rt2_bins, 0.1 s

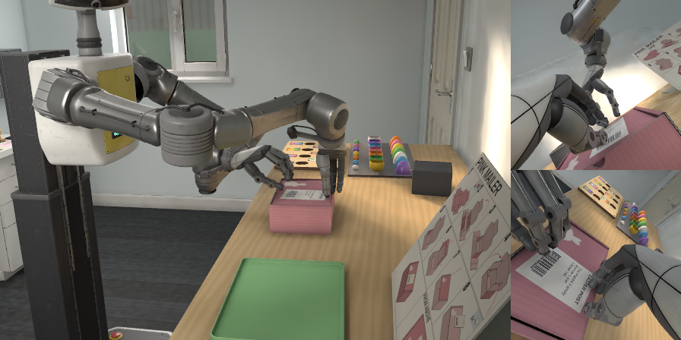R 695 -65 932, 2 -7 -100, 6 100 -7, 23, tips 15 32 134, 25 72 136, 7 70 135, -11 70 131. L 579 -48 947, 76 -11 -64, -63 9 -77, 17, tips 16 -34 134, 24 -67 135, 6 -67 135, -11 -68 132. Base. Camera 763 -1322 1347, -19 94 -28, 98 19 -3

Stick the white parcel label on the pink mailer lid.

0 128 128 128 128 128 128 197 128 128 128 128 127 128 128 128 128 128 128 128 128 128 128 128 128 128 208 128 129 128 128 127 128 128 126 128 128 127 128 128 128 128
